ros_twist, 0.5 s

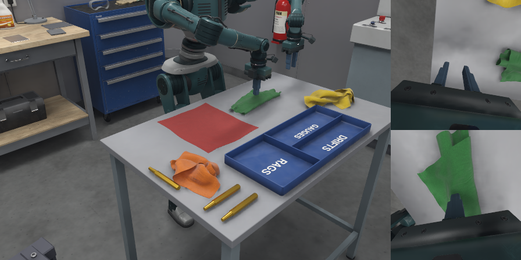R 358 31 40, -1 1 -100, 100 0 -1, 0. L 344 297 92, 1 0 -100, 0 -100 0, 33. Base. Camera 1262 -1114 665, -66 57 -49, 66 75 -2

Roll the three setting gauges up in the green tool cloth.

right_twist: {linear: {x: -0.002, y: -0.001, z: -0.013}, angular: {x: 0.00, y: 0.00, z: 0.00}}
right_gripper: {position: 0.000}
left_twist: {linear: {x: 0.000, y: 0.000, z: 0.000}, angular: {x: 0.00, y: 0.00, z: 0.00}}
left_gripper: {position: 0.033}
cmd_vel: {linear: {x: 0.000, y: 0.000}, angular: {z: 0.000}}
